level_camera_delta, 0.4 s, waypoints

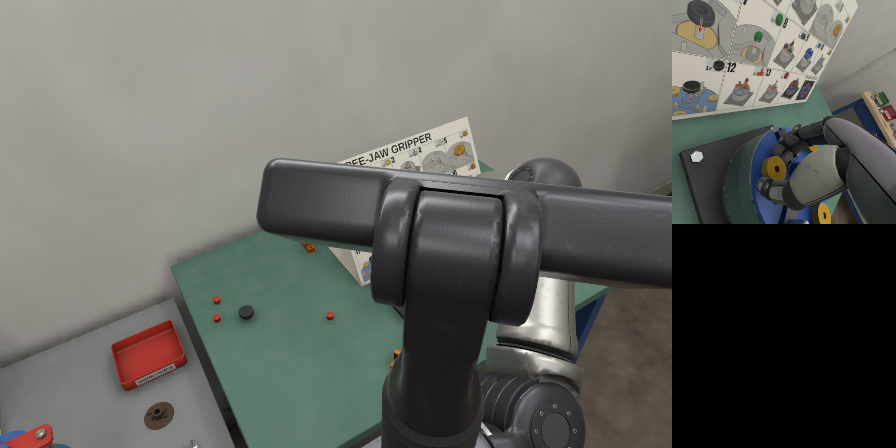R 132 755 739, 0 100 0, 58 0 81, 26, tips 14 20 104, 20 58 105, 6 58 105, -8 36 48. Base. Camera 1721, -3 64 77, 100 5 0

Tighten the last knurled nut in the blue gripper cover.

R500501496499384500502t499499500i500500500m499501500r500498506 B500500500
